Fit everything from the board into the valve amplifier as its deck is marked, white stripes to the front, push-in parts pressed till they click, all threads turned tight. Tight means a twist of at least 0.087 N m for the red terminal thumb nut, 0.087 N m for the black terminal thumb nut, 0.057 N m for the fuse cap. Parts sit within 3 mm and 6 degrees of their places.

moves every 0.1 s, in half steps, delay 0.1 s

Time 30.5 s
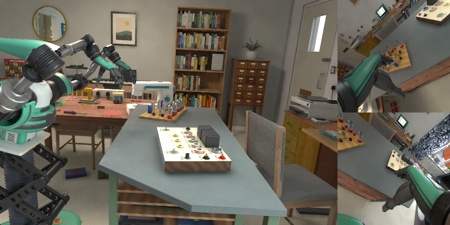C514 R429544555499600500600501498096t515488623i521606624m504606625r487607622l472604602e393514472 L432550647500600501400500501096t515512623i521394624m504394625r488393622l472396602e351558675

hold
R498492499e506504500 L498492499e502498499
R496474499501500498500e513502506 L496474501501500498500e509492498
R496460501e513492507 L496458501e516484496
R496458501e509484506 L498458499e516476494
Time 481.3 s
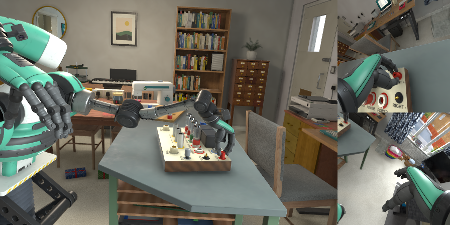C514 R441536361500600500599500485096t515488623i521606624m504606625r487607622l472604602e366544326 L555588471500600499416500446015t515470624i524440625m507440626r491460566l479461559e463563499

L499500502502498501500t502484495i499506497m500507496r500500497l500500497
L499498502t501484495i499507497l501500497
Lt501484495i499507498m499508497r500500497
L500498500500516500500i498507498m499508497r500500497l501499498
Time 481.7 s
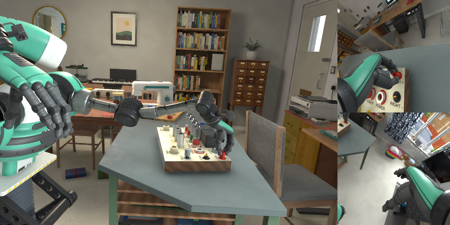C514 R441536361500600500599500485096t515488623i521606624m504606625r487607622l472604602e366544326 L555588471500600500419500441010t515466623i524441624m507441625r491460563l479461557e463561497

L501498503500544500500t502484495l500500498e500524548
L501498503498564499500r500500497l500500498
L501498503498570499500t501483494i499508497l500500498
L502498501498570499500t498482494i499509497r499500497l500499498
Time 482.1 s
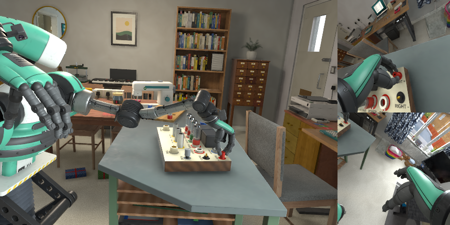C514 R441536361500600500599500485096t515488623i521606624m504606625r487607622l472604602e366544326 L555588471500600500407500464010t518466624i523441625m506442625r491460560l479461554e462566504

L501498498498570499500t496483494r499499498l500499498
L501496498498572499500t493483494m500504498
L502496497498572499500
L500500500500494500500t488484494i498511496m501502499r500499499l500499499
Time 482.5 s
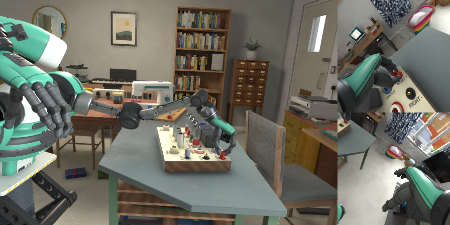C514 R441536361500600500599500485096t515488623i521606624m504606625r487607622l472604602e366544326 L555588471500600500401500515008t524465624i523440625m505445624r490460558l479460552e461569513

Lt485484493m501500499
hold
Lt486484493i499511496r500499499
hold
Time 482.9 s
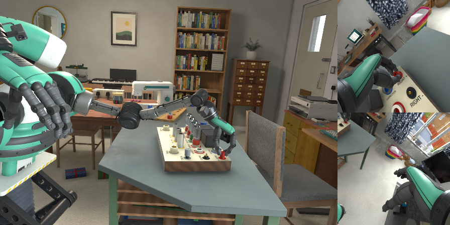C514 R441536361500600500599500485096t515488623i521606624m504606625r487607622l472604602e366544326 L555588471500600501401500512008t523465623i523440625m506445624r490459557l478459551e461569512

Lt489486495i499509497
L499498497t495494499i499504499m500501500
Lt500501500i499500500m500499500r500501500
L499496497t500501500i499499500
Lt499502500i500498500m500497500
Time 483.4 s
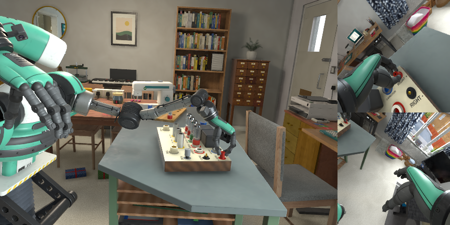C514 R441536361500600500599500485096t515488623i521606624m504606625r487607622l472604602e366544326 L555588471500600501401500512009t524466624i523439625m505445624r490458556l478459551e461569512

L500484500t499502500i500498500m500498500
L499468502t499502500i500497500m500497500
L498448503i500498500
L496432507t496501500m500495501r500502502l500500503
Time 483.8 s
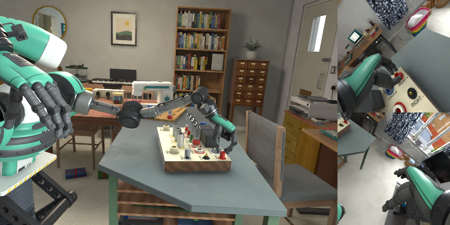C514 R441536361500600500599500485096t515488623i521606624m504606625r487607622l472604602e366544326 L556585471500600500401500513015t523469624i523437625m505441624r490459556l478459551e462567512

L492414519500498500500t494502500r500501506l500501503
L486406532t494502501i501499500m501495501r500500505l501502506
L477412552500496500500t496503501i501498500m501496501r500500504l500501503
L470426571500494500500t497502500r500499504l500500503
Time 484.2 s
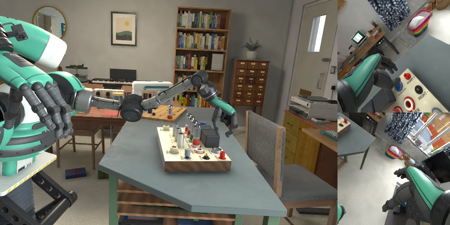C514 R441536361500600500599500485096t515488623i521606624m504606625r487607622l472604602e366544326 L554568475500600500401500511020t518471624i523435625m506436625r490460561l478460555e464559512

L464450587500492500500l500500502
L460468596502492501500t499501500r500500502
L458488599502492501500r500500502l500500501
L457500601499492502500l500500501e474524576
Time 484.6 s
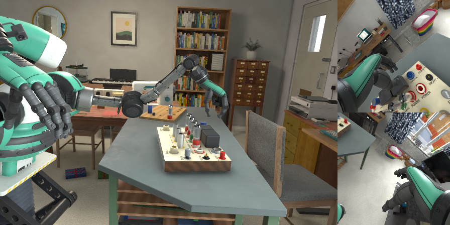C514 R441536361500600500599500485096t515488623i521606624m504606625r487607622l472604602e366544326 L546556492500600500400500506024t515473624i524434625m506433626r490460565l478460558e462559524

L457510601499492502500
L456514603502492501500
L457516601502492501500l501501501
L457516601499492502500
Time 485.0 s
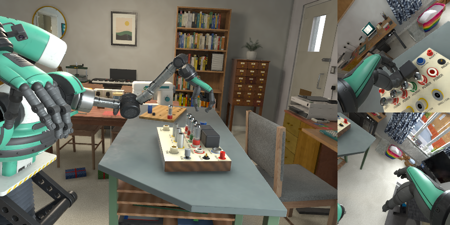C514 R441536361500600500599500485096t515488623i521606624m504606625r487607622l472604602e366544326 L537557514501600500400501500025t515473625i524434625m506433626r490460566l478460559e455565539

L457514601499492502500
L457514601502492501500
L458514599502492501500
L458514599500492500500
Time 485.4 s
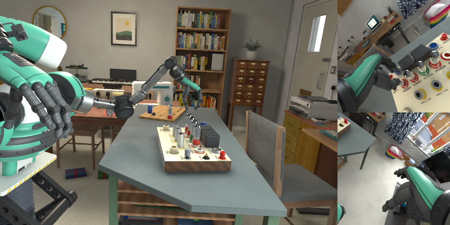C514 R441536361500600500599500485096t515488623i521606624m504606625r487607622l472604602e366544326 L528560535500600500400500494025t515473625i524434625m506433626r490460566l479461560e445570553

L457514601499492502500
L455514600499492502500
L457514598500492500500
L458514599502492501500
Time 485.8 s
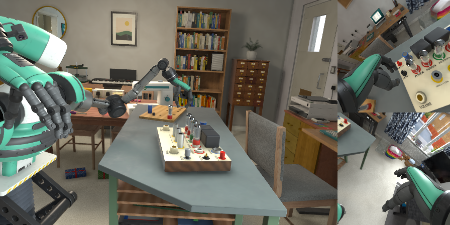C514 R441536361500600500599500485096t515488623i521606624m504606625r487607622l472604602e366544326 L519564557500600500401500488025t515473625i524434625m506433626r490460566l479461560e433571564

L457514601502492501500
L457514601500492500500
L455514600500492500500
L458516599502490501500
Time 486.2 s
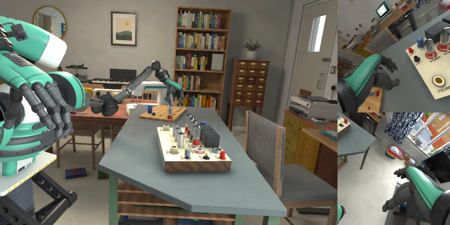C514 R441536361500600500599500485096t515488623i521606624m504606625r487607622l472604602e366544326 L509567578500600500402500483025t515473625i524434625m506433626r490460566l479461560e421573570

L458514599502490501500
L458514599502492501500
L455514600502492501500
L455516600502492501500
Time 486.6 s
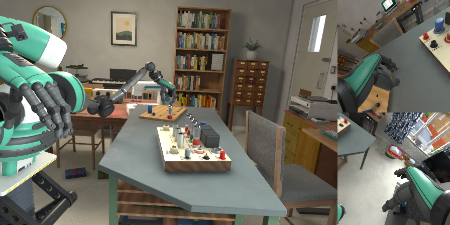C514 R441536361500600500599500485096t515488623i521606624m504606625r487607622l472604602e366544326 L500570599500600500403500476025t515473625i524434625m506433626r490460566l479461560e416574572

L458516599500492500500
L458518599500492500500
L459522598502490501500
L460528596502492501500
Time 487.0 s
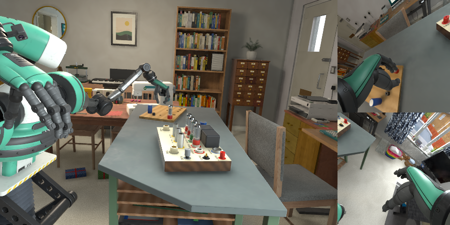C514 R441536361500600500599500485096t515488623i521606624m504606625r487607622l472604602e366544326 L491573621500600499404500471025t515473625i524434625m506433626r490460566l479461560e413572574

L461536592502492501500
L463546586502492501500
L472554568502494501500
L481558547503496499500
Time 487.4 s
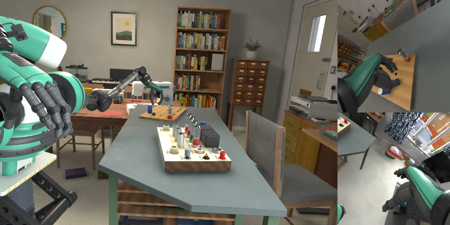C514 R441536361500600500599500485096t515488623i521606624m504606625r487607622l472604602e366544326 L482581641500600499406500465025t515473625i524434625m506433626r490460566l479461560e412567576

L491552525
L496540509
L501522503
hold
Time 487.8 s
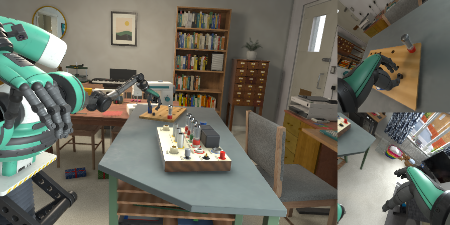C514 R441536361500600500599500485096t515488623i521606624m504606625r487607622l472604602e366544326 L479592647500600500407500464025t515473625i524434625m506433626r490460566l479461560e412569575

hold
hold
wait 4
L498508499
L499518497t500497500i500503500m500503500
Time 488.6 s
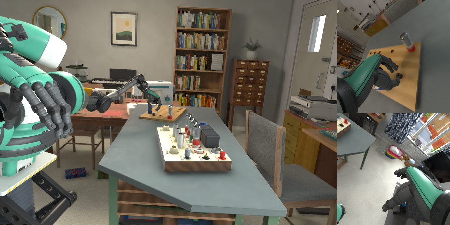C514 R441536361500600500599500485096t515488623i521606624m504606625r487607622l472604602e366544326 L480593648500600500407500464025t515473625i524434625m506433626r490460566l479461560e412569575

L501524498t500494500i500505500m500506500
L500524500499498502500i500505500
L500518500t500495500i500506500m500506500
L500508500500500500500t500495500i500505500m500505500
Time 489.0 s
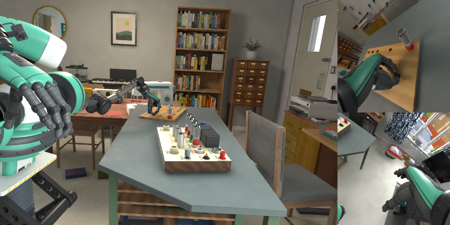C514 R441536361500600500599500485096t515488623i521606624m504606625r487607622l472604602e366544326 L480597647500600500407500463015t515469625i524438626m506438626r490460566l479461560e412572574

Lt500497499i499502499m500502499
Lt501489496i499504498m499504497r500500498l500499498
L500504500t501482493i498507497m499507496r500500497l500500497
Lt502481493i498509497m499508496
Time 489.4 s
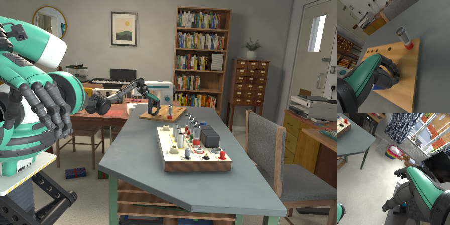C514 R441536361500600500599500485096t515488623i521606624m504606625r487607622l472604602e366544326 L480598647500600500407500463011t516467624i524440625m506441625r490460566l479461559e412572574

L500498500m500509497r500500497l501500497
L500484500t501483494i498510497m500509496r500500497
L502466497l501499498
L507446483r500500497l500500498
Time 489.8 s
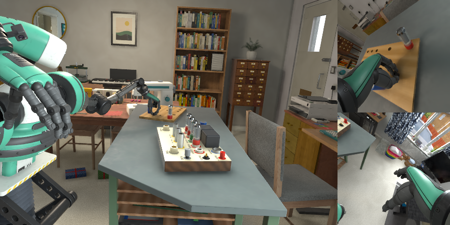C514 R441536361500600500599500485096t515488623i521606624m504606625r487607622l472604602e366544326 L480597647500600500407500463009t516465624i523440625m506441625r490460562l479461556e412572574

L512434464500498500500
L518434440500494500500r500500497l500500498
L525442418500494500500
L530454407499494502500
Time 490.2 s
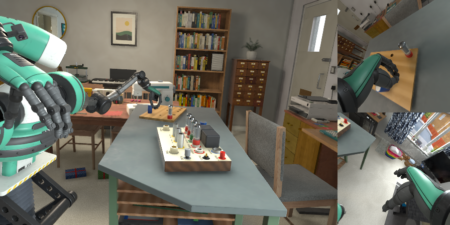C514 R441536361500600500599500485096t515488623i521606624m504606625r487607622l472604602e366544326 L482585640500600500408500461009t516465624i523440625m506441625r491460559l479461553e411572574

L535462401497492501500t500483494r499499498l500499499
L535472396497492501500
L535478393497492501500e502518489
L535484393497494501500r500498499l500499499
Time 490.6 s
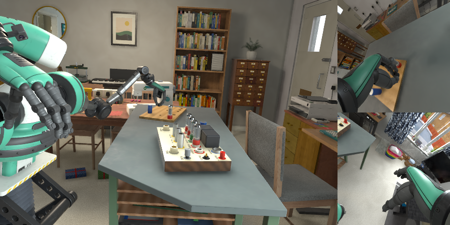C514 R441536361500600500599500485096t515488623i521606624m504606625r487607622l472604602e366544326 L489576619500600500410500456009t515465624i523441625m506441625r490459557l479460552e412578571

L535486396500494500500
L536486394500494500500
L537484393497494501500
L536484394497494501500
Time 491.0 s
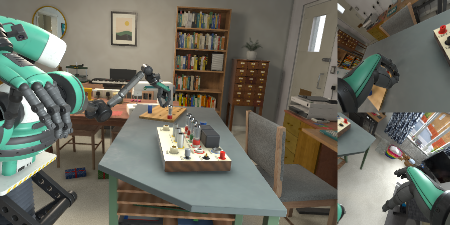C514 R441536361500600500599500485096t515488623i521606624m504606625r487607622l472604602e366544326 L497573597500600501412500452009t515465624i523441625m506441625r490457556l478459551e414580570

L535484393
L535484393498496499500
L536482394498496499500e527460506
L536484394e527444510
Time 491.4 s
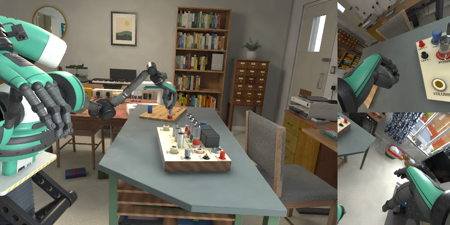C514 R441536361500600500599500485096t515488623i521606624m504606625r487607622l472604602e366544326 L504570574500600500414500448009t515465624i523441625m506441625r490457556l478459551e420578568

L535486396499498502500e544462491
L535486396497498501500e565486466
L537484393e568488459
L537484393e564480458
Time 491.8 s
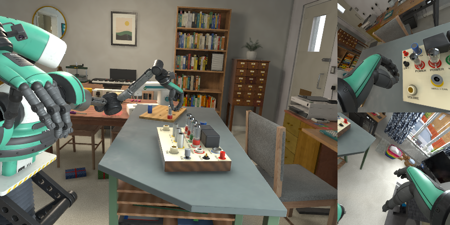C514 R441536361500600500599500485096t515488623i521606624m504606625r487607622l472604602e366544326 L512567551499600500416499446009t515465624i523441625m506441625r490457556l478459551e430570566

L535482396e562478453
L533484395e561478447
L535484393500502500500e559476443
L536484394e557480435
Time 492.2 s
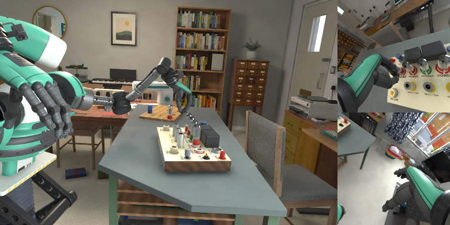C514 R441536361500600500599500485096t515488623i521606624m504606625r487607622l472604602e366544326 L520563528499600500416499446009t515465624i523441625m506441625r490457556l478459551e444565556

L536486394500504500500
L533486395
L533488395
L533494395499490497500e537464422
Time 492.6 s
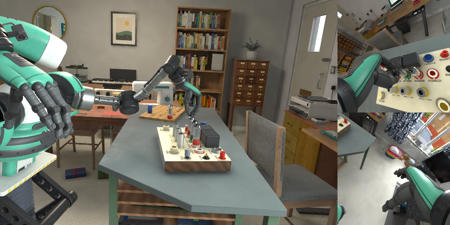C514 R441536361500600500599500485096t515488623i521606624m504606625r487607622l472604602e366544326 L528560506499600500415499448009t515465624i523441625m506441625r490457556l478459551e456561540

L533502395499478497500e532454418
L532514401500470500500e526458409
L530532407500468500500e519474402
L526552421499468497500e511494411
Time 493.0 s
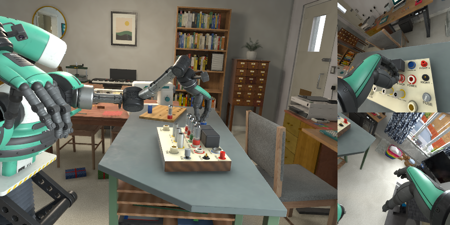C514 R441536361500600500599500485096t515488623i521606624m504606625r487607622l472604602e366544326 L535561484499600500422499437009t515465624i523441625m506441625r490457556l478459551e463553521

L519568436499472497500e504504428
L512574460500482500500e500510460
L507570478500490500500e499520483
L503556492t499483494i499510496m500508496e499524497
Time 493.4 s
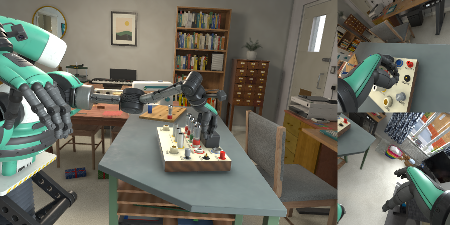C514 R441536361500600500599500485096t515488623i521606624m504606625r487607622l472604602e366544326 L539574470500600500436500423009t515465624i523441625m506441625r490457556l478459551e464552506

L499538497
L500516500
hold
Lt503483494i498508497m500509496
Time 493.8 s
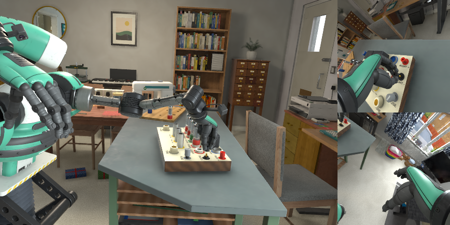C514 R441536361500600500599500485096t515488623i521606624m504606625r487607622l472604602e366544326 L540583468500600500438500422009t513465624i524442625m506441625r490457556l478459551e464556506

hold
hold
hold
L499500502
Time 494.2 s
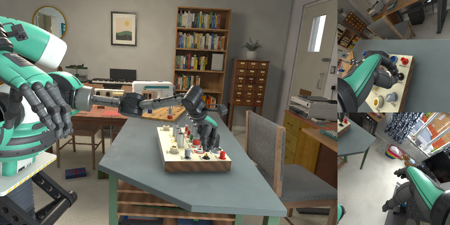C514 R441536361500600500599500485096t515488623i521606624m504606625r487607622l472604602e366544326 L540583468500600500438500422009t513465624i524442625m507441625r490457556l478459551e464556506

hold
hold
L499498502
hold
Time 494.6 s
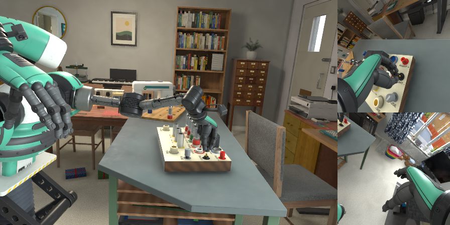C514 R441536361500600500599500485096t515488623i521606624m504606625r487607622l472604602e366544326 L540583469500600500438500422009t513465624i524442625m507441625r490457556l478459551e464556506

Lt504483494m499510496
L500502500
L499504497
L499508497
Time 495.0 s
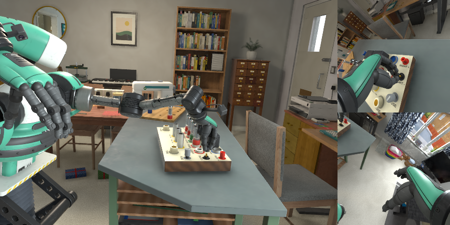C514 R441536361500600500599500485096t515488623i521606624m504606625r487607622l472604602e366544326 L540583469500600500438500422009t515466624i524441625m506441625r490457556l478459551e464556506

L500510500
L500510500
L500510500
L500510500
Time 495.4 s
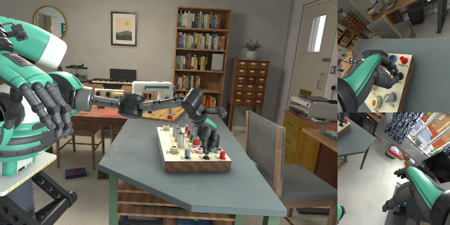C514 R441536361500600500599500485096t515488623i521606624m504606625r487607622l472604602e366544326 L540586469500600500438500422009t515466624i524441625m506442625r490457556l478459551e464558506

L500510500
L500512500
hold
L500498500
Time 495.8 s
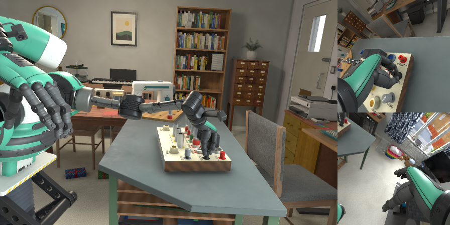C514 R441536361500600500599500485096t515488623i521606624m504606625r487607622l472604602e366544326 L540588469500600500438500422009t515466624i524442625m506442625r490457556l478459551e464559506

hold
hold
hold
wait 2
L501500503498548499500
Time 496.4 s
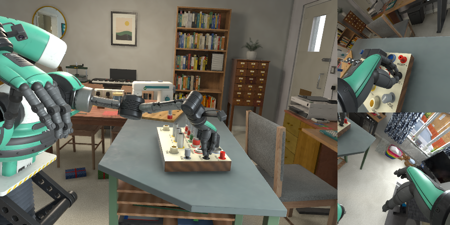C514 R441536361500600500599500485096t515488623i521606624m504606625r487607622l472604602e366544326 L540588469500600500438500422009t515466624i524441625m506442625r490457556l478459551e464559506

L501500503498596499500
L501500503498616499500
L501500503498618499500e478514595
L502500501498620499500
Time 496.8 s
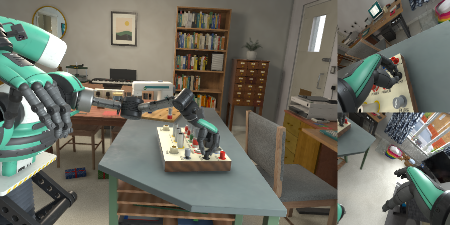C514 R441536361500600500599500485096t515488623i521606624m504606625r487607622l472604602e366544326 L540588469500600500403500476009t516466624i524442625m506442625r490457556l478459551e462563522

L502498501498618499500
L502498501498616499500
L502498501497614498500t500482494i498509497m500507497
L503498499496614499500
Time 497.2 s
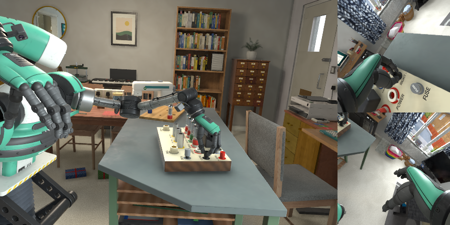C514 R441536361500600500599500485096t515488623i521606624m504606625r487607622l472604602e366544326 L540588469499600501418499558009t516466624i524441625m506442625r490457556l478459551e458565533

L503498499497610498500t500485495i498508497m500506497
L501498498497584498500t500493498i499503499m500503499
L501498498498548499500t501500500i500499500m500499500
L501498498500522500500t500501500i500499500
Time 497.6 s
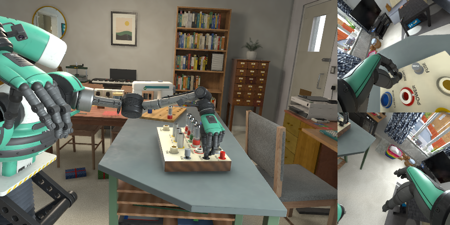C514 R441536361500600500599500485096t515488623i521606624m504606625r487607622l472604602e366544326 L540588469500600500473500596010t516467624i524441625m506442625r490457556l478459551e462561524

L500498500500510500500t500501500i500498500m500498500
L500498500500498500500t499501500i500498500m500497500
L500498500500484500500t499503500i500497500m500496500
L499500502500450500500t499503499
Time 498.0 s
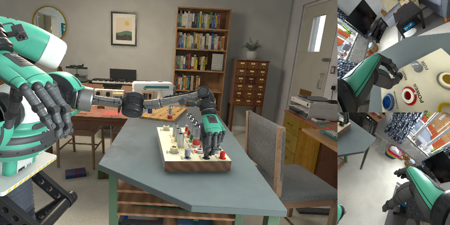C514 R441536361500600500599500485096t515488623i521606624m504606625r487607622l472604602e366544326 L540588469500600500476500597016t517469625i524438625m506439625r490457556l478459551e463559520

L499500502502414501500e477526571
L499500502502394501500t499500500i500499500m500498500r500500503l500500502
L497500501500390500500i500499500r500501504l500501503
L497500498500390500500r500503504l501502506
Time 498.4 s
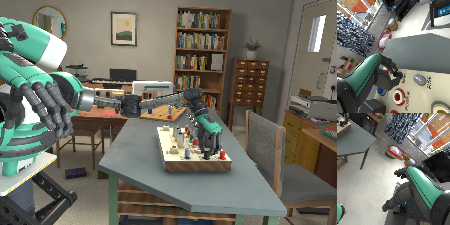C514 R441536361500600500599500485096t515488623i521606624m504606625r487607622l472604602e367544326 L540588469500600501424499565020t516472624i524436625m506436625r490458558l478459552e459563532

L497500498499390502500m500499500r500502505
L499498497499388502500r500501505l500500503
L501500498502388501500r500500504l500500502
L501500498503388502500l500500502
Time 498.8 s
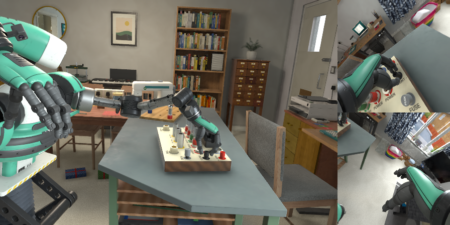C514 R441536361500600500599500485096t515488623i521606624m504606625r487607622l472604602e367544326 L540588469500600499401500489021t515471624i524436625m506435625r490460564l479460557e460564530

L498500499503388502500t500498500i500501500m500501500r500500502e520476401
L497498498502392501500t500495500i500505500m500505500
L498498499502398501500
L497500498502424504500t500500499i500505500m500505500
